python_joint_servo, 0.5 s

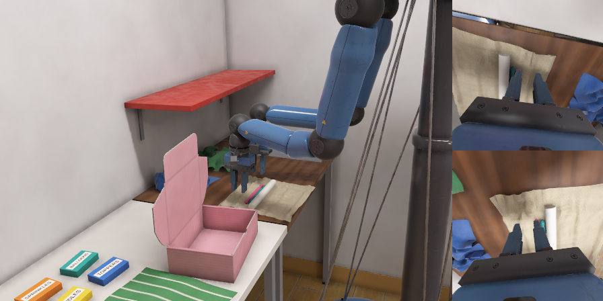R joints -18 7 90 -1 -94 -72, 473 -89 66, 6 0 -100, -100 -1 -6, 26. L joints -18 7 90 -1 -94 -72, 473 90 66, 6 0 -100, 100 0 6, 27. Torso joints 776. Base. Camera -91 1332 642, 42 -86 -31, -90 -42 -5
right.servo_j([-0.322, 0.123, 1.577, -0.020, -1.644, -1.257])
right.gripper.move(0.026)
left.servo_j([-0.319, 0.122, 1.578, -0.018, -1.646, -1.253])
left.gripper.move(0.027)
torso.move(0.776)
base.move(0.000, 0.000, 0.000)

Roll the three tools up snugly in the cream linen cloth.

right.servo_j([-0.287, 0.268, 1.307, -0.011, -1.540, -1.291])
left.servo_j([-0.283, 0.265, 1.310, -0.009, -1.544, -1.287])
left.gripper.move(0.026)
